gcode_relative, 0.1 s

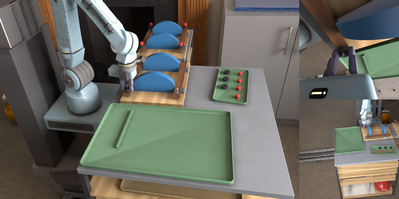R 329 -90 58, 0 0 -100, 99 -17 0, 25. Base. Camera 638 -971 654, -21 79 -58, 98 21 -6

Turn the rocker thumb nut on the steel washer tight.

G91 G1 X-1.3 Y-1.8 Z0.0 A0.1 B0.0 C-8.5 S0.0
